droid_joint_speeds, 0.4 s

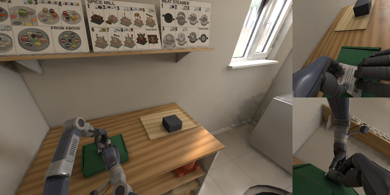R joints -21 11 -18 78 -104 -28 111, 580 51 113, 84 22 -50, 50 4 86, 0, tips 15 42 125, 21 54 125, 4 53 125, -12 52 121, -28 51 110. L joints -4 55 -6 50 24 -82 -28, 639 64 98, -16 1 -99, -75 65 13, 25, tips 15 -26 124, 21 -66 125, 4 -65 124, -12 -66 122, -28 -69 109. Torso joints 645. Base. Camera 119 -30 673, 83 -29 -48, -33 -94 0

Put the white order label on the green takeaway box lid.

[0.00, 0.00, 0.00, 0.00, 0.00, 0.00, 0.00, 0.97, -0.002, -0.028, 0.007, 0.002, 0.024, 0.006, -0.001, 0.017, 0.004, 0.000, 0.009, 0.000, 0.000, 0.009, 0.000, 0.00, 0.00, 0.00, 0.00, 0.00, 0.00, 0.00, 0.74, 0.000, -0.003, 0.001, 0.000, 0.000, 0.000, 0.000, -0.006, 0.001, -0.002, -0.002, -0.001, 0.000, 0.000, 0.000, 0.000, 0.000, 0.000, 0.000]
